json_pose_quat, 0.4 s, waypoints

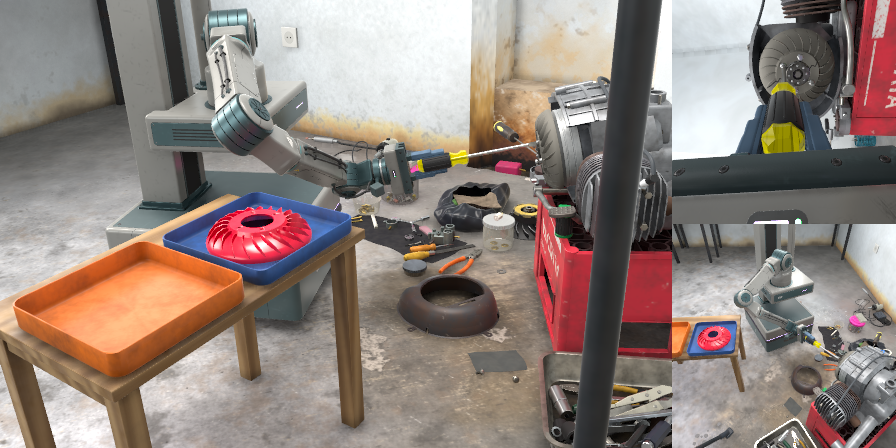R 559 -52 393, 97 13 18, 18 3 -98, 31. Base. Camera 746 -1589 952, -25 87 -42, 97 25 -6
{"arm": {"position": [0.559, -0.052, 0.393], "rotation": [0.582, -0.479, 0.422, -0.504], "gripper": 0.031}, "base": [0.000, 0.000, 0.000]}

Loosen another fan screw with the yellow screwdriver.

{"arm": {"position": [0.561, -0.053, 0.396], "rotation": [0.666, -0.387, 0.506, -0.388], "gripper": 0.021}}
